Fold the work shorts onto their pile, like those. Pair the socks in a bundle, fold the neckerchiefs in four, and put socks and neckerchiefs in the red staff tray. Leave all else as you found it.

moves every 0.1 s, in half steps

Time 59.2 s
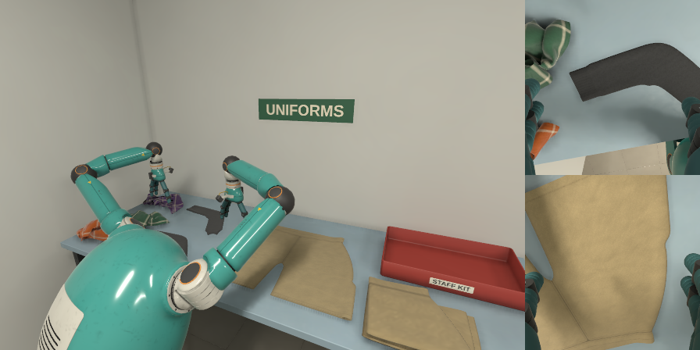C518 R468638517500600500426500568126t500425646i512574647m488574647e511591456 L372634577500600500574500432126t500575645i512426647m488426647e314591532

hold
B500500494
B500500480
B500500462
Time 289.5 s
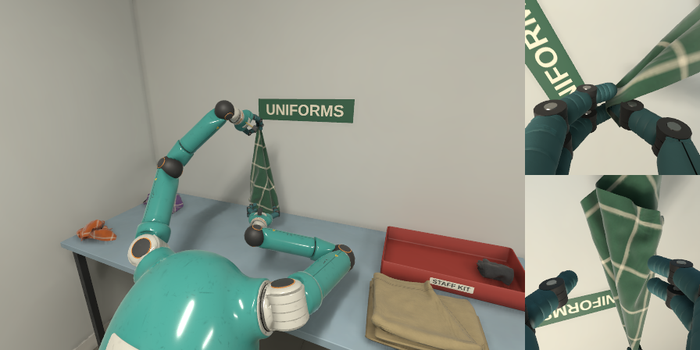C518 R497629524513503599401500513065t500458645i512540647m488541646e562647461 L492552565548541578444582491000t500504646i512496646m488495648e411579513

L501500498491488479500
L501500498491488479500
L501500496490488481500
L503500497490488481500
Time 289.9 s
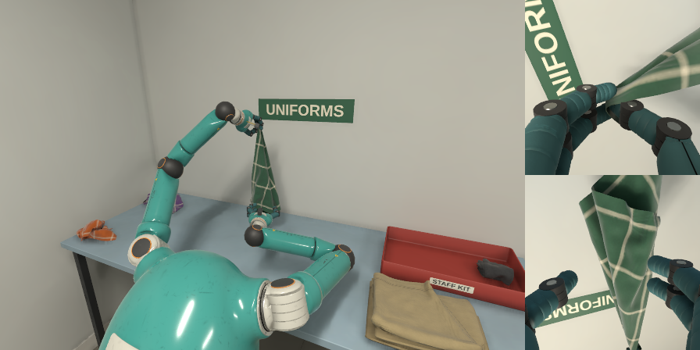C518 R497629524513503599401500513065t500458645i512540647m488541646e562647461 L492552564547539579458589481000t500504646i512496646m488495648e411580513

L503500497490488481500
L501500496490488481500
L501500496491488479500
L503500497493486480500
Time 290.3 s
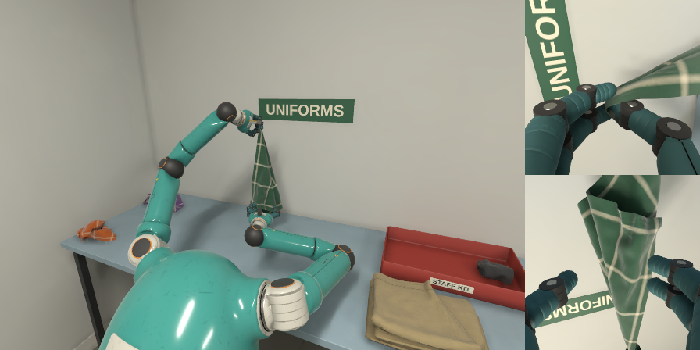C518 R497629524513503599401500513065t500458645i512540647m488541646e562647461 L493552564545538581474592471000t500504646i512495646m488495648e412580513

L503500499492486482500e514510508
L501500496490488481500
L501500498490488481500
L501500498491488479500
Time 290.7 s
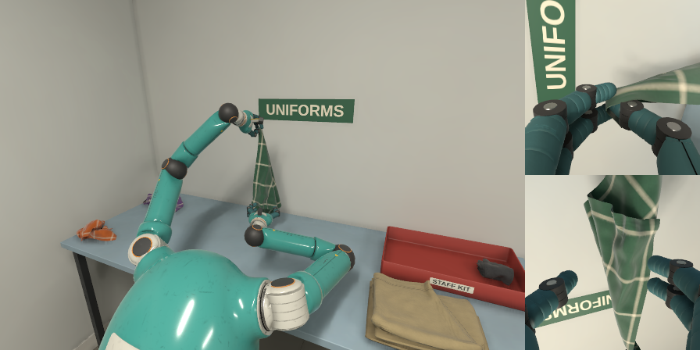C518 R497629524513503599401500513065t500458645i512540647m488541646e562647461 L493552563543537582488593464000t500504646i512495646m488496648e414581514

L503500497491488479500
L503500497490488481500
L503500499490488481500
L501500498490488481500
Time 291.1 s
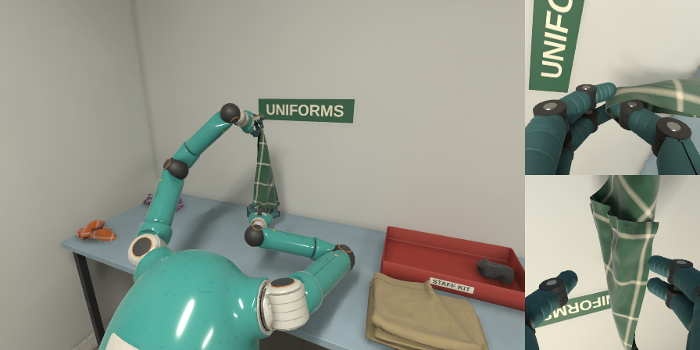C518 R497629524513503599401500513065t500458645i512540647m488541646e562647461 L494551563540537584508590457000t500504646i512495646m488496648e415581514

L501500498490488481500
L503500497491488479500
L503500497491488479500
L501500496490488481500
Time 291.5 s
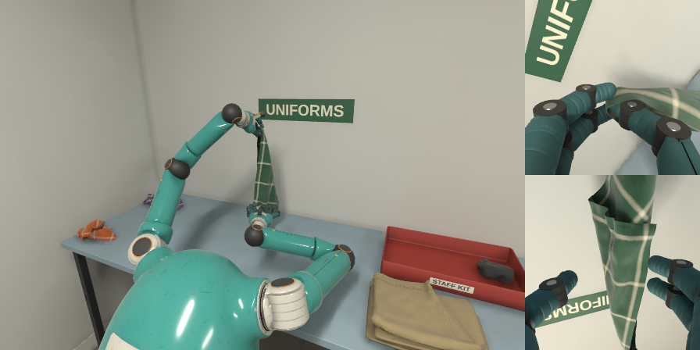C518 R497629524513503599401500513065t500458645i512540647m488541646e562647461 L494552562538537585525584452000t500504646i512495646m488496648e417581514

L501500498490488481500
L501498496491488479500
L503500497491488479500
L503500497490488481500
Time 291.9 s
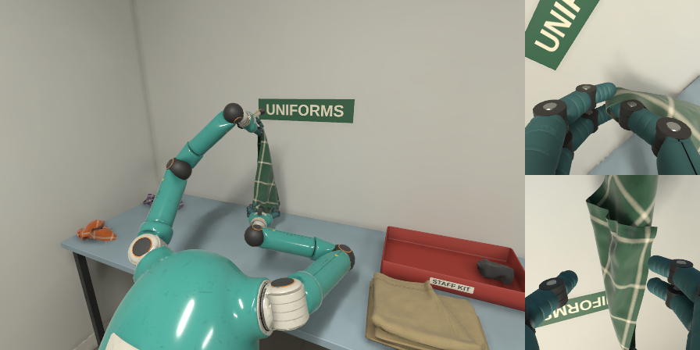C518 R497629524513503599401500513065t500458645i512540647m488541646e562647461 L494551562536537586542576450000t500504646i512495646m488496648e419581513

L503500499490488481500
L501498498490488481500
L501500498491486479500
L503500497493486480500
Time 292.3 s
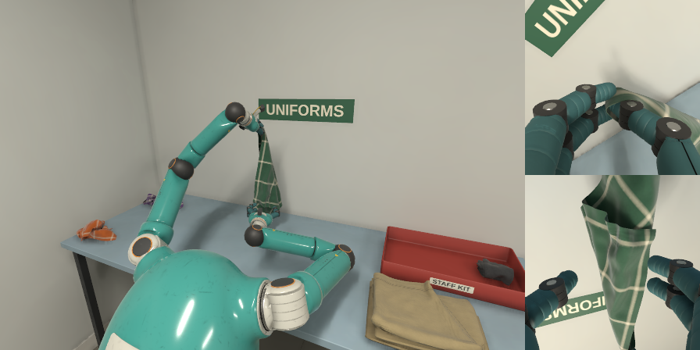C518 R497629524513503599401500513065t500458645i512540647m488541646e562647461 L495551561534538586557565449000t500504646i512495646m488496648e421580512

L503500497490488481500
L501500498490488481500
L501498498491488479500
L503500497490488481500
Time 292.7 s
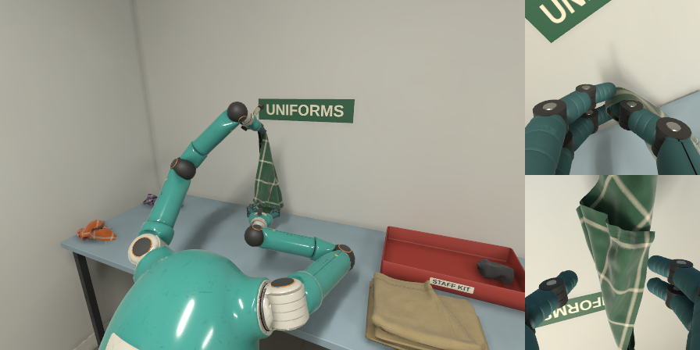C518 R497629524513503599401500513065t500458645i512540647m488541646e562647461 L495551561531539587569554451000t500504646i512495646m488497647e423580512

L503500497491490484500
L501498498493490484500
L500498500496492488500
L501500498497496492500
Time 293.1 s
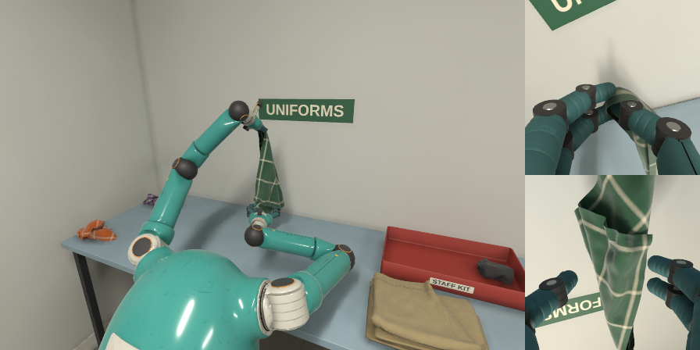C518 R497629524513503599401500513065t500458645i512540647m488541646e562647461 L496551560530540587579541454000t500504645i512495646m488497647e425580511

hold
hold
hold
hold
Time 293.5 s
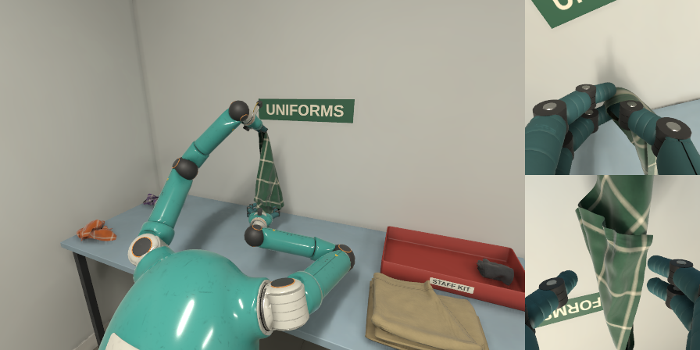C518 R497629524513503599401500513065t500458645i512540647m488541646e562647461 L496551560530541586580539454000t500504645i512495646m488497647e425580511

hold
hold
hold
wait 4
Re502486501
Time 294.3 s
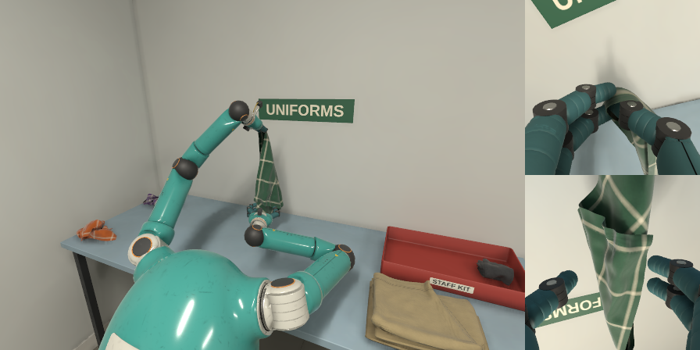C518 R497629524513503599401500513065t500458645i512540647m488541646e562647461 L496551560530541586580539454000t500504645i512495646m488497647e425580511

Re509456499
R498498499e512434498
Re510426495
Re507426494
